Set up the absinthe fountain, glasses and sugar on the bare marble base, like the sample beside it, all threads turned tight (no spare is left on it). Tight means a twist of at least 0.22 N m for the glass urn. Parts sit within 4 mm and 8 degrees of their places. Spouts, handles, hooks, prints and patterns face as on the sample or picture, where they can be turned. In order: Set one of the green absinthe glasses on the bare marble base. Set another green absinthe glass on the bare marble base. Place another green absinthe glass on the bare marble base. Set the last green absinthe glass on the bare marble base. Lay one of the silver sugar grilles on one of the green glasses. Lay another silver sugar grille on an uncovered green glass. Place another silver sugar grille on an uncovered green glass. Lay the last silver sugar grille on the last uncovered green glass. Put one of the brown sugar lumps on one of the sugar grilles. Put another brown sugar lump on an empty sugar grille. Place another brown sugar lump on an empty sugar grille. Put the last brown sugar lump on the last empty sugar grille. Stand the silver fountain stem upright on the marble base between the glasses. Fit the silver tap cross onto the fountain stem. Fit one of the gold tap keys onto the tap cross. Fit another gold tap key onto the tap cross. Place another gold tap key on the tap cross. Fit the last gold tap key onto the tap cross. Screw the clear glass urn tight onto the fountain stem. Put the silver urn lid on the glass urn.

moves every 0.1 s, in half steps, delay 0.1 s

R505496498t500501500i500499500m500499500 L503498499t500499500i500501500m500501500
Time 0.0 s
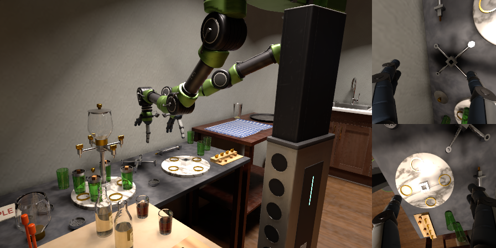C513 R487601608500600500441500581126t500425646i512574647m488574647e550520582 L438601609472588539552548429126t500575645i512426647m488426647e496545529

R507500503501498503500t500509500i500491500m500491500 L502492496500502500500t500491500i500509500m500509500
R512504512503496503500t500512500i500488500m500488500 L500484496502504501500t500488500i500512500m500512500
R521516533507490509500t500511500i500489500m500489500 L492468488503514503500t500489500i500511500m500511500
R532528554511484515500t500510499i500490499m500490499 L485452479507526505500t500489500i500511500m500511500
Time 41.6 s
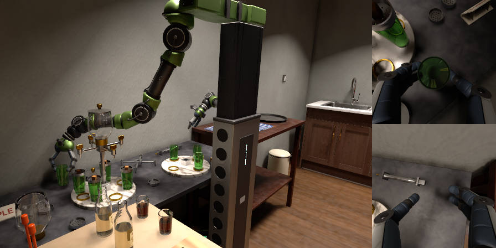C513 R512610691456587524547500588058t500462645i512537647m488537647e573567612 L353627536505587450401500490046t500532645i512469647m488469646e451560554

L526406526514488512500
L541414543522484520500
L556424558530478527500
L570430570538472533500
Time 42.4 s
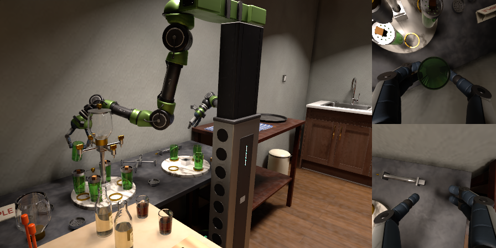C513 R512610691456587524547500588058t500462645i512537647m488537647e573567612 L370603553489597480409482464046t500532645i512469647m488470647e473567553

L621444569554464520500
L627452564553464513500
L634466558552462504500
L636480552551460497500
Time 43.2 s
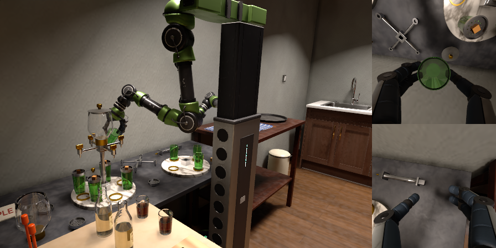C513 R512610691456587524547500588058t500462645i512537647m488537647e573567612 L410594574480594527435508424046t500532645i512469646m488470647e507568544

L596552570544442457500
L590566574540440451500
L590578574533440447500
L590584574527438444500
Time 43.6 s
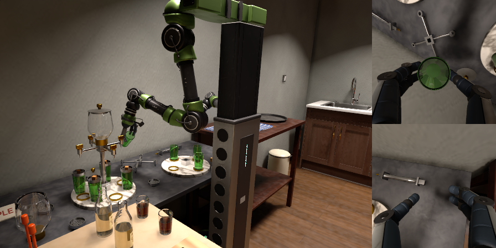C513 R512610691456587524547500588058t500462645i512537647m488537647e573567612 L424600584487590543462535415046t500532645i512469646m488470647e513566539

L595582574521436444500
L595574578519434445500
L594556587518430447500
L588534595518428451500
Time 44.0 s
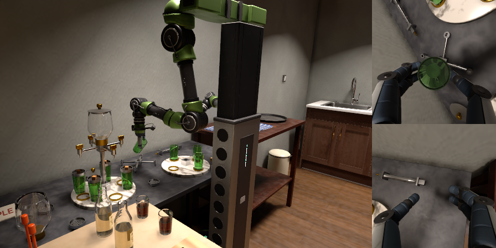C513 R512610691456587524547500588058t500462645i512537647m488537647e573567612 L440614598497585553511553416046t500532645i512469646m488470647e512566537

L583504602518424456500
L579480606518422458500
L580460605515420459500
L581450603515420459500
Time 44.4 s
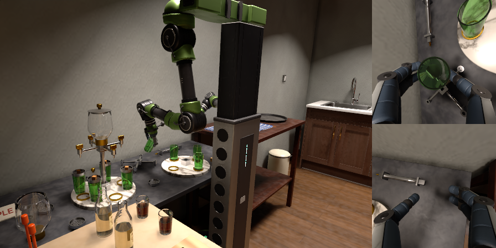C513 R512610691456587524547500588058t500462645i512537647m488537647e573567612 L453615614493580559555553435046t500532645i512469646m488470647e509566533

L580444600511422457500
L576442599509426456500
L571442601506432455500
L567446604504440454500
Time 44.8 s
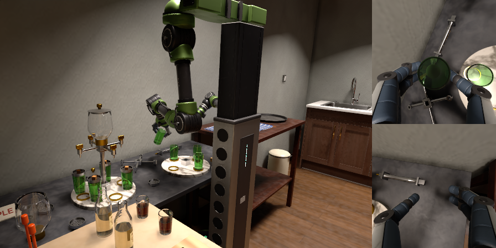C513 R512610691456587524547500588058t500462645i512537647m488537647e573567612 L464607629485579559584542465046t500532645i512469646m488470647e504566530

L565450605499446454500
L564456602498452454500
L562464591496458457500
L557474578495464461500
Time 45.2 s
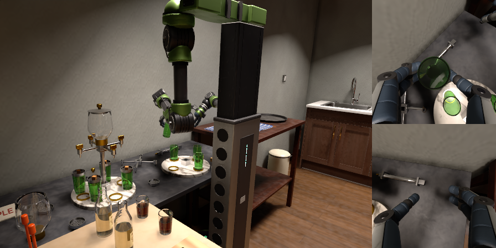C513 R512610691456587524547500588058t500462645i512537647m488537647e573567612 L475598646487583554599517497046t500532645i512469646m488470647e497568538

L544482555494474472500
L532488537496484479500
L518494518498492488500
hold
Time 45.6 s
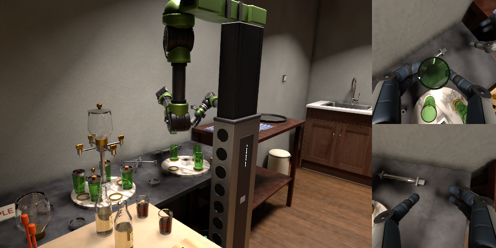C513 R512610692456587523547500588058t500462645i512537647m488537647e573567612 L482596656493587549599501511046t500532645i512469646m488470647e493569546

hold
L503498499
hold
hold
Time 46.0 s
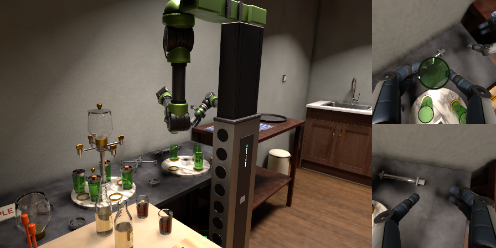C513 R512610691456587523547500588058t500462645i512537647m488537647e573567612 L483596656494587549599500512046t500532645i512469646m488470647e492569547

hold
hold
L500500496
hold
